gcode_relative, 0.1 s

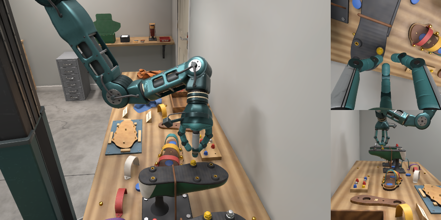R 419 -238 207, 1 0 -100, 37 93 0, 15, tips 0 -16 153, 19 11 153, -8 5 149. Camera 193 -776 654, 21 86 -47, 97 -25 -2

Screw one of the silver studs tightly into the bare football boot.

G91 G1 X8.0 Y11.0 Z0.9 A0.0 B0.1 C3.7 S23.1
M100 (index) -1.6 -1.2 -0.4
M100 (middle) -0.9 1.1 1.0
